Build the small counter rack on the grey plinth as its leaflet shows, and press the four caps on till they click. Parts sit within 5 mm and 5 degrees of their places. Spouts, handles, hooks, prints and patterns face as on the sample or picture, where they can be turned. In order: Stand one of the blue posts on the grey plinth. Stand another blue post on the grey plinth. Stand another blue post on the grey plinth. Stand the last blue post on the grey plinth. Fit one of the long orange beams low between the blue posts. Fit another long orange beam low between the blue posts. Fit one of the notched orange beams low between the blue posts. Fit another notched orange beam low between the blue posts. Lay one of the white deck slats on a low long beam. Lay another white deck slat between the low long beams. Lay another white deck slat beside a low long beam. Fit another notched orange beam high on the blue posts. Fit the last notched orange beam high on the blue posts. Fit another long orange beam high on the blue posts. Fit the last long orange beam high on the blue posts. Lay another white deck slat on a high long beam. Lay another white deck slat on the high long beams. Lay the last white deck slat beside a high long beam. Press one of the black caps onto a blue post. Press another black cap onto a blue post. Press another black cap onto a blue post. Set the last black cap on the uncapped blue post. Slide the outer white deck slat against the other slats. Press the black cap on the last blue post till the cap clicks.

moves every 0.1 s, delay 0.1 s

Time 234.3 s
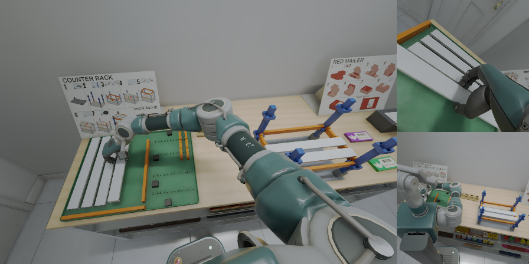C552 R420653331502600499401502486035t515520624i524570625m506570625r490543556l478542551e518577324 E481552

R522467501500507500500
R535466501500511500500e540467516
R545469502500514500500e547466514
R550472502500515500500e550469510
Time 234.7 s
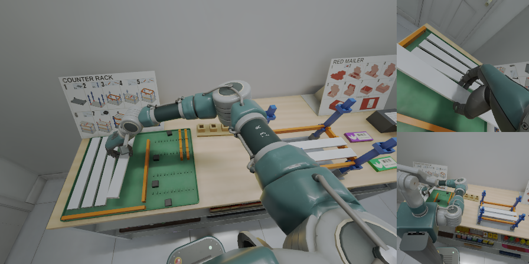C552 R432641332502600500400502500035t515520624i524570625m506570625r490543556l478542551e533565330 E481552

R551473502500516500500e551475505
R550474502500516499500e552480500
R550473503499516499500e551482497
R549473502499516499500e551485493
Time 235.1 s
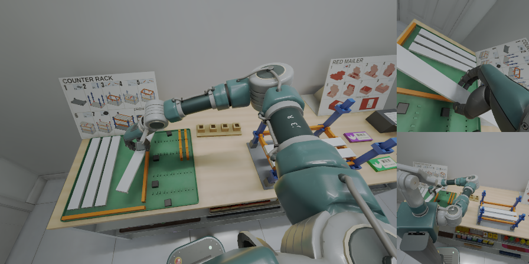C552 R450632334501600500402501519035t515520624i524570625m506570625r490543556l478542551e549559331 E481552

R550474502500516499500e552486490
R550472503500516499500e548484486
R550474503500516499500
R549473504500516499500i500492499
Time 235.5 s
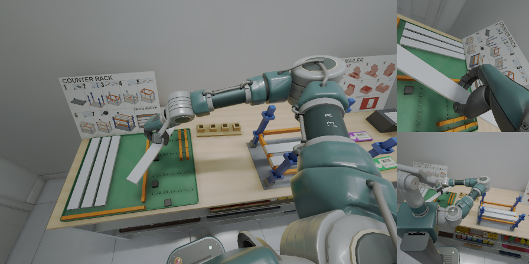C552 R471621336501600500409501541035t515520624i524570625m506570625r490543556l478542551e569552328 E481552

R550473503500516499500
R550472503500516499500
R550473503500516499500
R549473504499516499500
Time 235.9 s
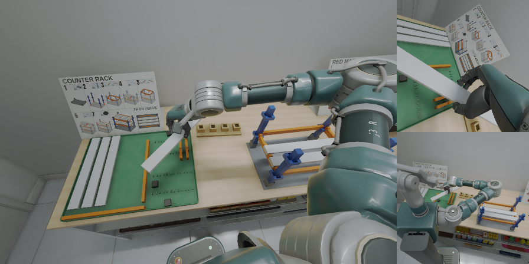C552 R494608338502600500423501563035t515520624i525570626m507570626r490543556l478542551e593548315 E481552

R550473504499516499500e540493464
R550472503500516499500
R549472503500515499500
R548473503500513499500
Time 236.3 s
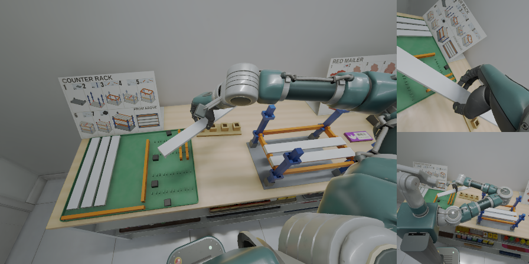C552 R512598339502600500437501577035t515520624i525570626m507570626r490543556l478542551e605545304 E481552

R547475504500511499500
R542481503500508500500
R537488502500506500500
R540496502500505499500
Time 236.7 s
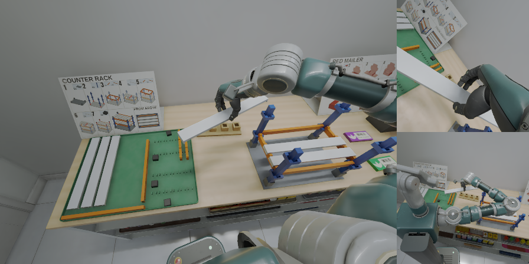C552 R530589341501600499448502585035t515520624i525570626m507570625r490543556l478542551e616548290 E481552

R547499503500506499500
R554502504500508500500
R556503504500508500500
R557504503500508499500e509517460
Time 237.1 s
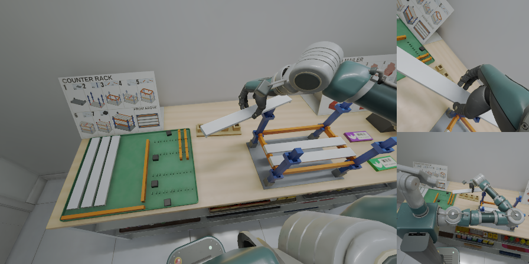C552 R550590343501600499456502590035t515520624i525570626m507570625r490543556l478542551e623553274 E481552

R556504504500508499500e506517465
R555504504500508499500e504516468
R553504503500507499500
R545504503500506499500
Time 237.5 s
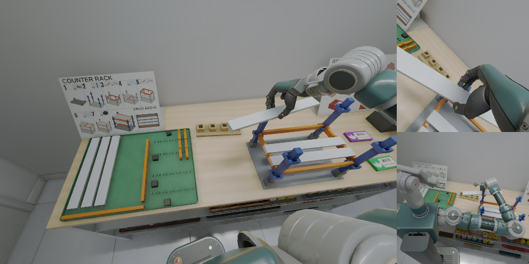C552 R575592346502600498467502594035t515520624i525570626m507570625r490543556l478542551e626561257 E481552

R537507502500506500500
R533515502500505500500
R534525502500505499500
R537532503500505499500e500505485
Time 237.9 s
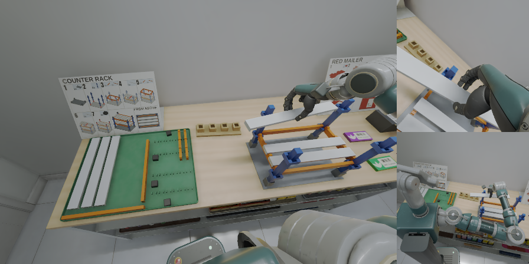C552 R590598347502600497474503597035t515520624i525570626m507570625r490543556l478542551e627562250 E481552

R540536503500506499500e499508487
R542538503501506500500
R540537503501506500500
R535535503500505499500
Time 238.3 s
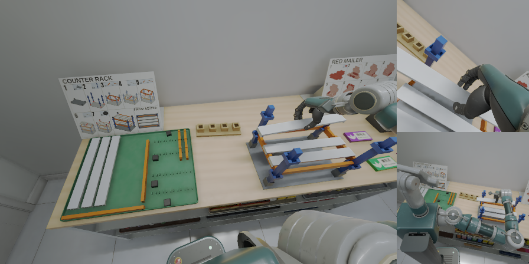C552 R607614348501600498482503598035t515520624i525570626m507570625r490543556l478542551e626565246 E481552

R527531506500504499500
R514528509e500502512
R504526512
R498521511t502516497m499493498
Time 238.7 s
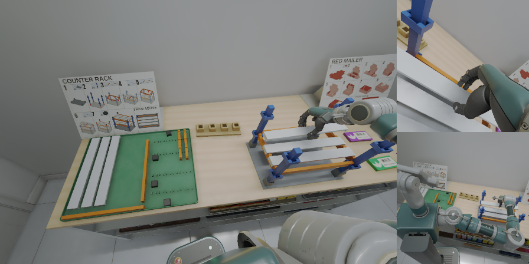C552 R614625351501600497486503599035t515520624i525570626m507570625r490543556l478542551e626564248 E481552

R498515508
R498507504
hold
hold
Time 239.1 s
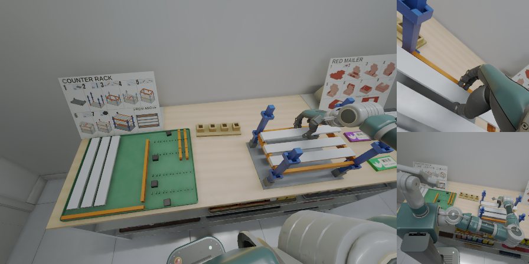C552 R614630354502600497486503599035t515520625i525570626m506570625r490543556l478542551e626563252 E481552

R499499498
hold
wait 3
R499499498
hold
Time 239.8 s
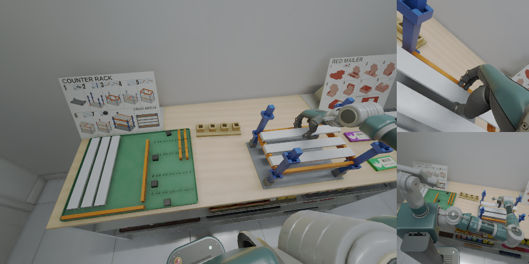C552 R614630354502600497486503599035t515520625i525570626m506570625r490543556l478542551e626563252 E481552

hold
hold
R497501500499500500500
R496504500
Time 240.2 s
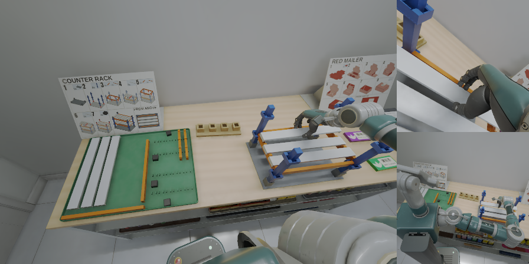C552 R614631354502600497486503599035t515520625i525570626m506570625r490543556l478542551e626563253 E481552

R496507500499500500500
R498508499
R500505500500500499500
R502503500
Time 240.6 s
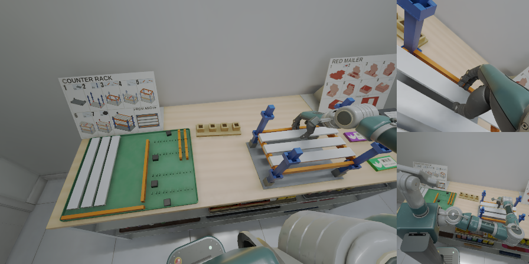C552 R614634354502600496486504599035t515520625i525570626m506570625r490543556l478542551e626563254 E481552

R502502499500500501500
R501503499500500502500
R499503499500500502500
R498503499
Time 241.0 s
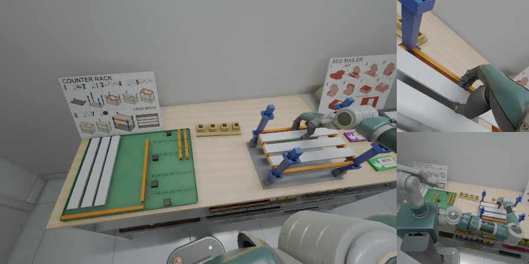C552 R614635354500600496486504599035t515520625i525570626m506570625r490543556l478542551e626563255 E481552

hold
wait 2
Rt500508499i499496499m500497500
Rt499500500i500499500m500499500
Rt500499500i500501500m500501500
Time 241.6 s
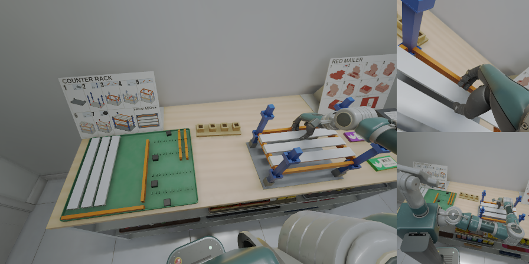C552 R614636354500600496486504599036t515519625i524570626m506570626r490543556l478542551e626563255 E481552

Rt500499500i500502500m500502500
Rt500499500i500503500m500503500
Rt500498500i500503500m500503500
Rt500497500i500506500m500504500r500499504l500499503
